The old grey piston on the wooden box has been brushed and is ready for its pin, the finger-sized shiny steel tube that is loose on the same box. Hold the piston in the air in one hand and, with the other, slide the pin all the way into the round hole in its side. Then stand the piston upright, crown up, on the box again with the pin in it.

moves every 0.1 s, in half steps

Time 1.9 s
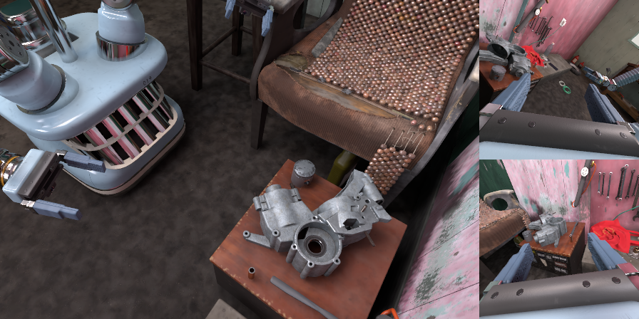C555 R431627320597516484484499401094e353543349 L506609432488512401410457506094e461542506

R500498500 L500498500
R519502495501500505500 L509506484508498498500
R550512485503502515500 L524520458519494495500
R580520477505504524500 L535534435527490493500
R595524471506506529500 L542542423533486491500
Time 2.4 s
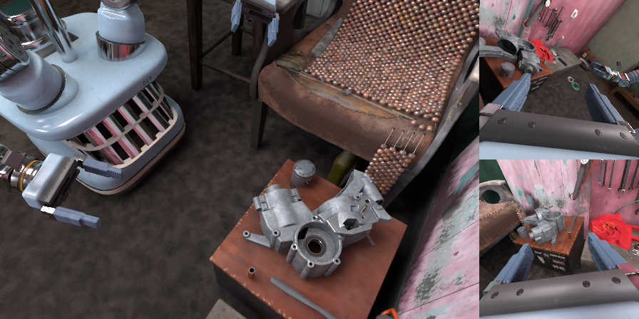C555 R443630317595527483483499402094e357543349 L511614423493525403408460496094e462542503

R602528471508506530500 L547546418536484489500
R602530471507506532460 L549552415539484488481
R599536471507506532460 L549560418538486490500
R599538471507506532460 L548568419538486490500
R597544470507506532462 L546576423536484489500
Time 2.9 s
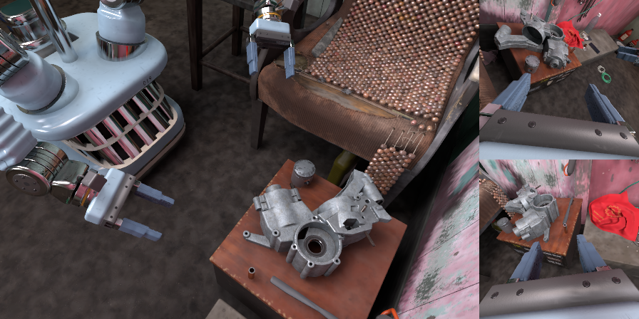C555 R468640309584552482478501402052e372547346 L523629403507554416407473475094e468545490

R595548471506506529500 L544580426535486490500
R590550475505504528500 L540582433533488491500
R584552479506504526500 L536580440528488491500
R579550474505506524500e517614422 L533578445527488490500
R579550467505508524500e533626434 L534582444528488491500
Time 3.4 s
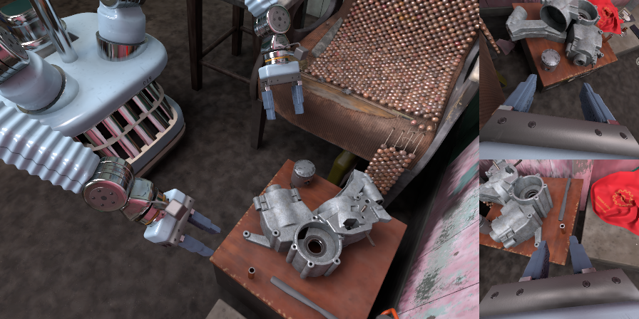C555 R490653303569570482474500403036e383566334 L532650387519572434409488461075e475554469

R581552470505506524500e562622464 L535584442528488491500
R574550475505504524500e578610489 L533580445526490492500
R561542482505502519500e575590506 L528564459522492494500
R534522489503502511500e548552509 L516534477
hold
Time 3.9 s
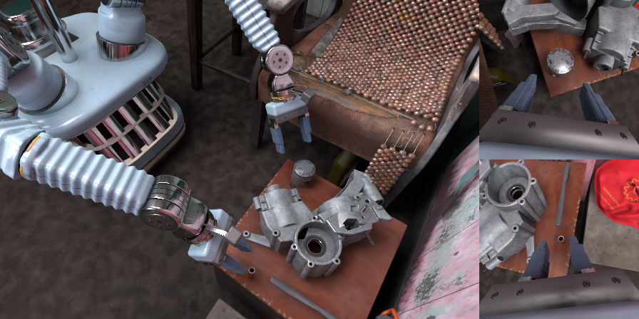C555 R503663298557581484472501404036e398589331 L539665377526581448411499454075e473566444

L502498501501498498500
hold
hold
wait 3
R499494502 L499494502
hold
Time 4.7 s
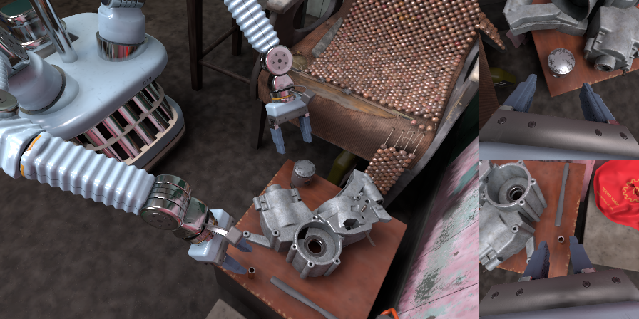C555 R504663298557581483472500404036e398589331 L539665377527581449411500454075e472566443

R499494502
hold
hold
R511518497 L510520478
R523540492 L522544457
R528554491 L526556446
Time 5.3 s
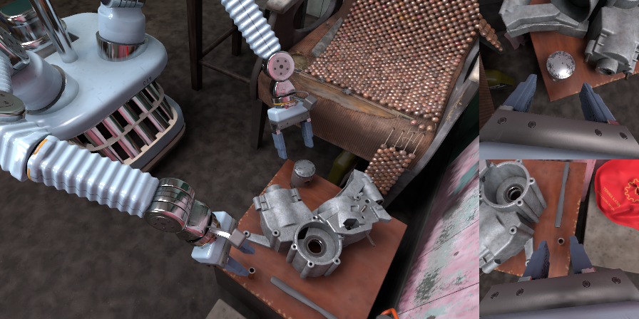C555 R506667298557581483472500404036e400593331 L541669373527582449411500454075e473571439

R526546492 L526548450498500499500
R519534495 L520536461
R514522496 L515526474
R507508500 L508510486
hold
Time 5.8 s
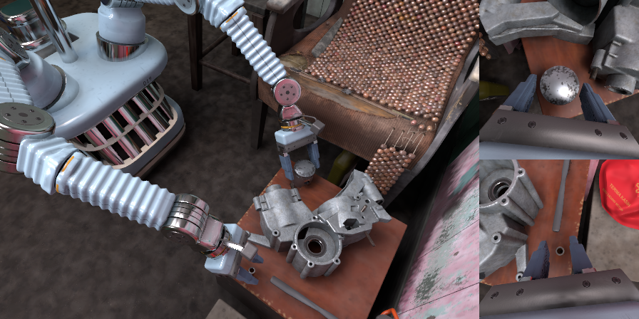C555 R510675296557581483472500404036e405602333 L545678364527581448411500454075e475585432

hold
R500496500500500500464 L499496502500500500469
hold
hold
R499496502 L500496500
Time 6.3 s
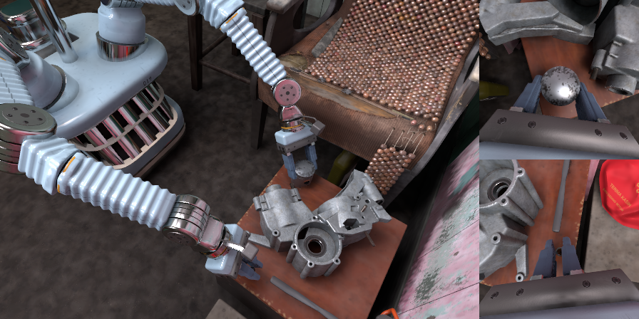C555 R510675296557581484472500404014e406603333 L545678364527581448411500454057e475585432

hold
hold
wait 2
R499462502 L498478503
R500430504 L497458505
R498410520505500499500 L499436506
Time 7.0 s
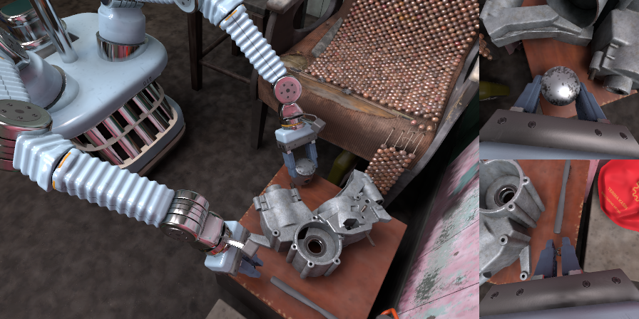C555 R510669296557580483471500404014e405599333 L545675364527581448411500454057e474583433

R497422537515500497500 L496430507
R499438546528500495500 L493424508
R499450550536500493500 L490422506498502499500
R500458553542500492500 L488434505498508499500
R500458557542500492500 L485444503497518501500
